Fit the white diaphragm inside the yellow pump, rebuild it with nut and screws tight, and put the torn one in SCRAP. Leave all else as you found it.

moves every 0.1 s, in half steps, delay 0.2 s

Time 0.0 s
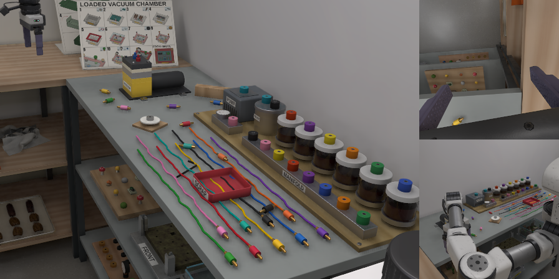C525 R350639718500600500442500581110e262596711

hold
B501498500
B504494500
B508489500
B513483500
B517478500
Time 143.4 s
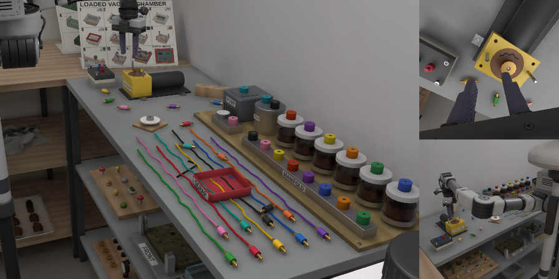C525 R434640722500600499593500464035e352593688

R507544495500530500500
R500526500500558500500
R499510502500592500500
R500504500500608500500
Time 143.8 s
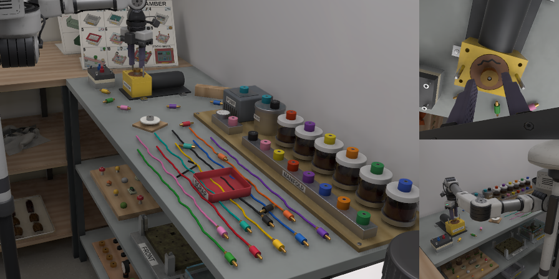C525 R440650718500600500581500442035e356598690

R500504500500610500500
R500504500500610500500
R498504499500612500500e502510501
R500504500499612502500
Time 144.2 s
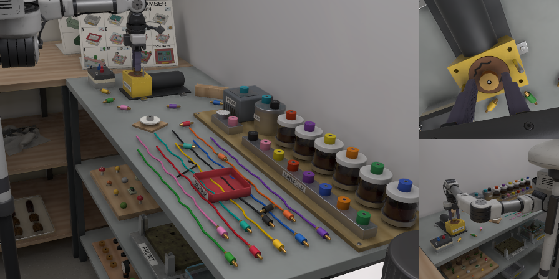C525 R440652718500600500520500402035e355599690

R500504500499612502500
R500502500500612500500
R500504500500610500500
R500504500500610500500
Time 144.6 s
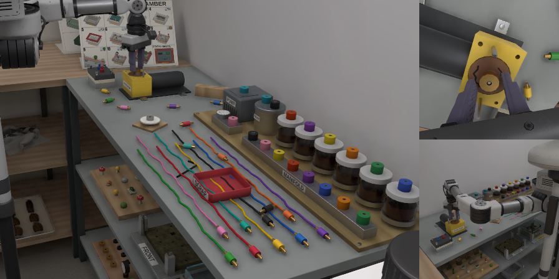C525 R440653718499600499441499420035e356601690

R500504500500612500500e502510501
R500504500500612500500
R500504500500604500500
R500502500500564500500
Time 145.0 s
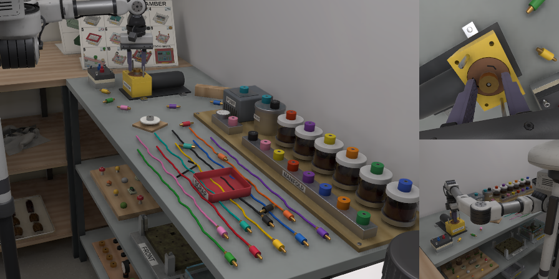C525 R440653718500600500400500490035e355602690

R500500500500524500500
hold
hold
R500500500500498500465
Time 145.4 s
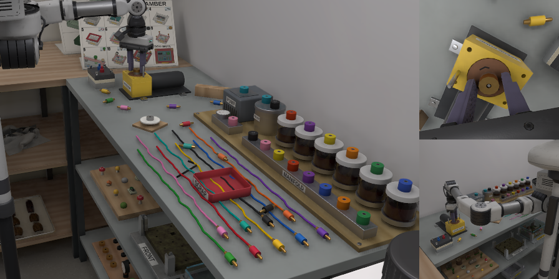C525 R440654718500600499408500539035e355603690

hold
hold
hold
hold
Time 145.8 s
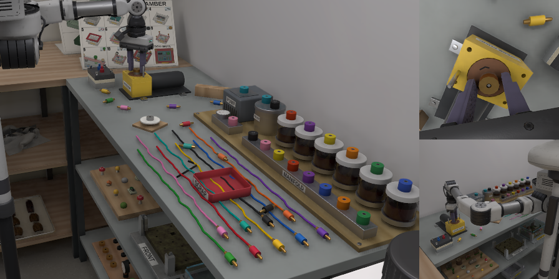C525 R440654718500600500408500539035e355602690

hold
R500500500500496500500
R500500500500468500500
R500500500500438500500
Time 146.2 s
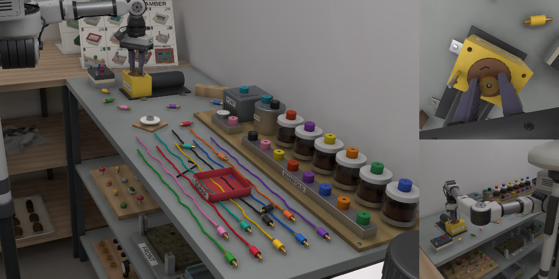C525 R440654718500600499408500539025e355603690

R499500502500412500500
R499500502500396500500
R499500502500390500500e502504501
R500500500500390500500
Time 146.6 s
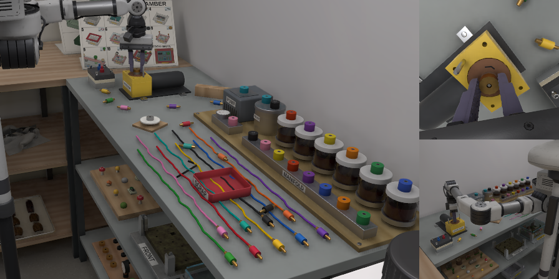C525 R440654718500600500401500488025e355602690

R500500500500388500500
R499498502500388500500
R499500502500388500500
R499500502500388500500
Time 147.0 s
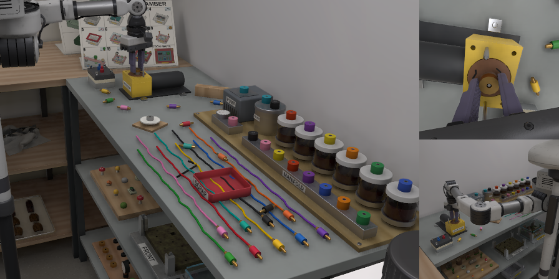C525 R440654718500600500442500419025e356602690

R499500502500388500500
R500498500500388500500
R500498500500388500500
R500498500500390500500
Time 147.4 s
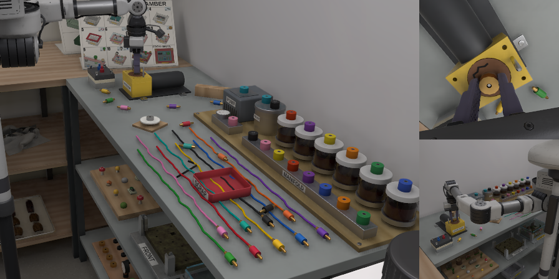C525 R440654718500600499532499405025e356601690

R499498502500390500500e500500500
R499498502500388500500
R500498500500388500500
R500498500500388500500
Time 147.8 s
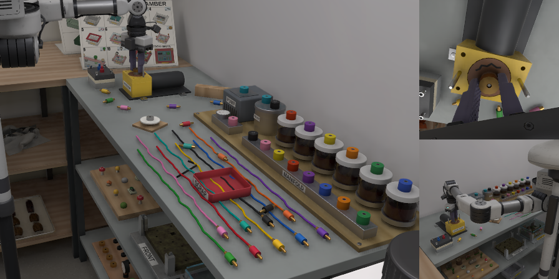C525 R440654718500600499591500460025e356600690

R500498500500388500500
R500498500500388500500
R500498500500390500500e500498500
R500498500502390501500
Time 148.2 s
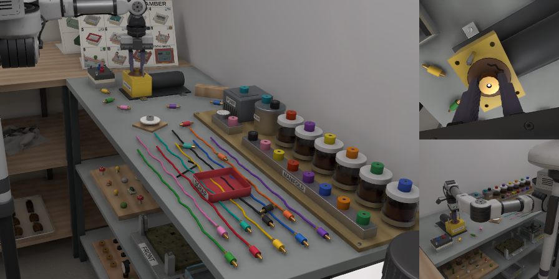C525 R440654718500600499591501541025e355598690

R500498500502388501500
R500498500500392500510
R500498500500412500500
R500498500502438501500
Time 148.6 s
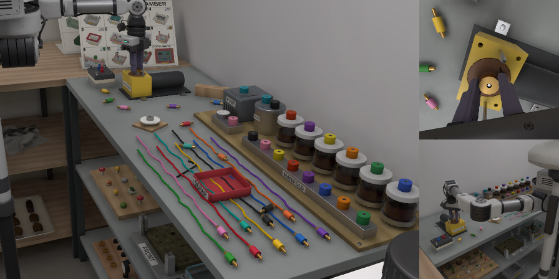C525 R440654718500600499541501591025e355598690

R500498500500466500500
R500500500
hold
hold
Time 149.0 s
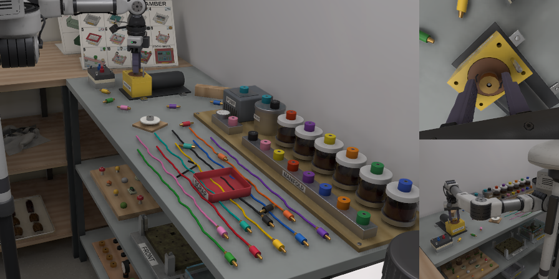C525 R440653718500600499503501600035e355596690

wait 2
R500500500502538501500e504510502
R500500500502578501500
R500500500500598500500
R500500500500606500500
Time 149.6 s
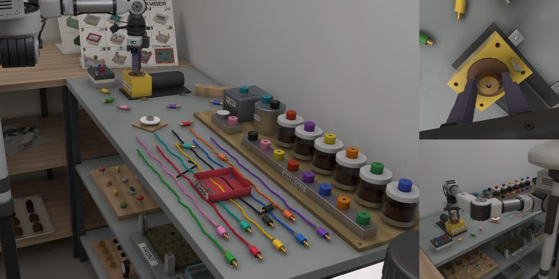C525 R440654718500600500514500599035e355597690

R500500500500610500500
R500500500500612500500
R500500500500612500500
R500500500500612500500e504512502
